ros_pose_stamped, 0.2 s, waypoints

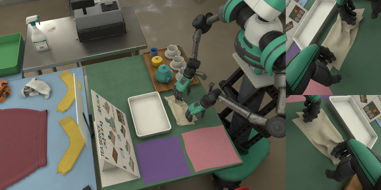R 369 -77 27, -14 -5 -99, 90 41 -15, 43, tips 15 18 124, 21 76 125, 4 76 125, -13 76 121, -28 78 109. L 356 91 27, -12 7 -99, -90 40 13, 42, tips 15 -18 125, 21 -75 125, 4 -75 125, -12 -76 121, -28 -78 109. Base. Camera 778 996 1282, -10 -67 -73, -97 22 -7
right_pose: {position: {x: 0.3692, y: -0.0767, z: 0.0272}, orientation: {x: -0.539, y: -0.839, z: 0.058, w: 0.045}}
right_gripper: {position: 0.0427}
right_thumb: {thumb_x: 0.0146, thumb_y: 0.0180, thumb_z: 0.1244}
right_index: {index_x: 0.0209, index_y: 0.0757, index_z: 0.1254}
right_middle: {middle_x: 0.0040, middle_y: 0.0759, middle_z: 0.1248}
right_ring: {ring_x: -0.0125, ring_y: 0.0760, ring_z: 0.1212}
right_little: {little_x: -0.0276, little_y: 0.0775, little_z: 0.1088}
left_pose: {position: {x: 0.3555, y: 0.0910, z: 0.0266}, orientation: {x: 0.543, y: -0.837, z: -0.060, w: 0.031}}
left_gripper: {position: 0.0417}
left_thumb: {thumb_x: 0.0150, thumb_y: -0.0185, thumb_z: 0.1246}
left_index: {index_x: 0.0209, index_y: -0.0749, index_z: 0.1252}
left_middle: {middle_x: 0.0037, middle_y: -0.0753, middle_z: 0.1253}
left_ring: {ring_x: -0.0124, ring_y: -0.0759, ring_z: 0.1212}
left_little: {little_x: -0.0276, little_y: -0.0776, little_z: 0.1091}
base: {forward: 0.0000, left: 0.0000, turn_left: 0.000}

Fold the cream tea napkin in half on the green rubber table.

right_pose: {position: {x: 0.3686, y: -0.0768, z: 0.0242}, orientation: {x: -0.538, y: -0.840, z: 0.058, w: 0.043}}
right_gripper: {position: 0.0429}
right_thumb: {thumb_x: 0.0149, thumb_y: 0.0172, thumb_z: 0.1245}
right_index: {index_x: 0.0215, index_y: 0.0759, index_z: 0.1252}
right_middle: {middle_x: 0.0041, middle_y: 0.0759, middle_z: 0.1248}
right_ring: {ring_x: -0.0125, ring_y: 0.0770, ring_z: 0.1230}
right_little: {little_x: -0.0279, little_y: 0.0771, little_z: 0.1091}
left_pose: {position: {x: 0.3550, y: 0.0908, z: 0.0245}, orientation: {x: 0.543, y: -0.837, z: -0.060, w: 0.031}}
left_gripper: {position: 0.0415}
left_thumb: {thumb_x: 0.0149, thumb_y: -0.0186, thumb_z: 0.1246}
left_index: {index_x: 0.0216, index_y: -0.0750, index_z: 0.1254}
left_middle: {middle_x: 0.0037, middle_y: -0.0754, middle_z: 0.1252}
left_ring: {ring_x: -0.0122, ring_y: -0.0755, ring_z: 0.1217}
left_little: {little_x: -0.0279, little_y: -0.0767, little_z: 0.1094}
base: {forward: 0.0005, left: 0.0004, turn_left: -0.001}
